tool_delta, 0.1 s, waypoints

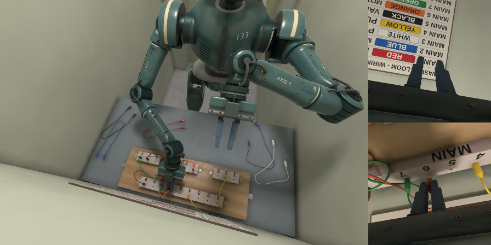R -118 839 75, -16 74 -65, 97 -1 -24, 8. L 77 455 152, -19 57 -80, 97 -1 -24, 22. Base. Camera 906, -6 90 43, 100 6 0

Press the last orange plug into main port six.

R510498509500502500492 L500500500501500500500 B500501500
